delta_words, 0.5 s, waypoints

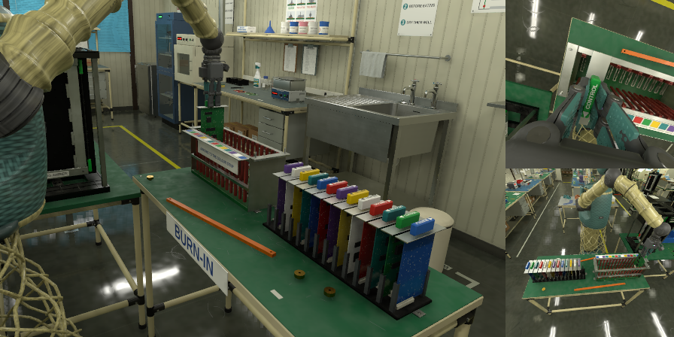R -145 244 1528, 2 100 0, 54 -1 -84, 13. Base. Camera 538, 1 32 95, 100 -4 0

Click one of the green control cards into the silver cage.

R right 1 down 85 tipaway 0 close 13 B500500500
